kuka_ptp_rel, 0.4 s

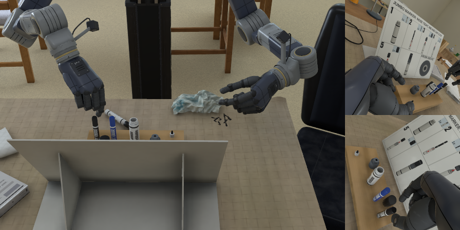R joints 36 48 -58 89 52 -77 -13, 543 -109 1016, 0 0 -100, 71 70 0, 14, tips 15 26 125, 15 67 126, 6 44 75, -10 40 66, -22 39 60. L joints 63 32 -47 71 98 -79 -5, 507 224 1028, -12 -94 -31, -99 13 0, 22, tips 15 -21 124, 15 -72 126, 6 -44 74, -10 -40 66, -21 -39 60. Torso joints 681. Base. Camera 1465 98 1691, -80 -1 -60, 0 100 -1

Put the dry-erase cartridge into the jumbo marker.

R: PTP_REL {A1 0.44, A2 -1.69, A3 -0.73, A4 -0.62, A5 -0.99, A6 1.46, A7 -1.15}
R: GRIP(13.7)
L: PTP_REL {A1 -0.05, A2 0.04, A3 0.02, A4 0.01, A5 0.01, A6 0.02, A7 0.05}
L: GRIP(21.8)
